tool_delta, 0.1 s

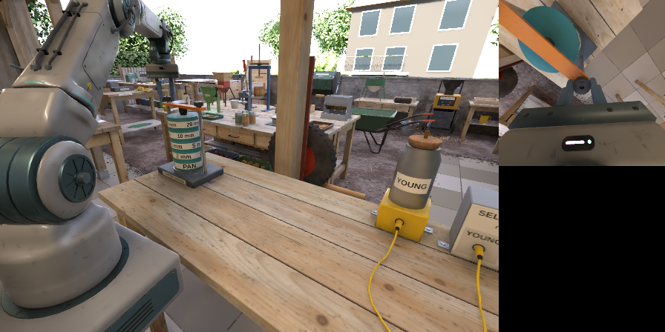R -318 112 918, 0 100 0, -98 0 -17, 31. Base. Camera 408, 0 40 92, 100 1 0

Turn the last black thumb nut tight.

R503500499500500558469 B500500500
